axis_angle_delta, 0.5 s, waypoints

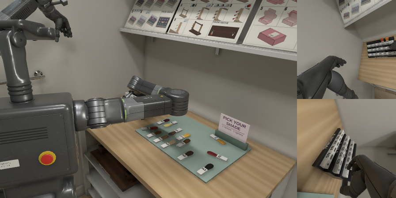R 470 -556 136, 11 -67 -74, 99 14 2, 16, tips 17 25 107, 17 69 108, 6 43 74, -10 40 66, -21 39 60. L 512 -123 508, 7 -4 -100, -86 50 -8, 96, tips 15 12 123, 21 -106 124, 4 -106 125, -13 -107 122, -28 -104 102. Base. Camera -660 -179 650, 87 -30 -39, -31 -95 3

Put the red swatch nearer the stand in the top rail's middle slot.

right position: -8.6 2.3 -2.2; rotation: 0.99 0.08 -0.14 36.0; gripper: 1.7; thumb: 0.0 0.0 0.0; index: 0.1 0.0 0.0; middle: 0.0 0.0 0.0; ring: 0.0 0.0 0.0; little: 0.0 0.0 0.0
left position: -0.1 0.0 0.0; rotation: 0.08 -0.99 -0.11 0.1
base: 0.0 0.0 0.0
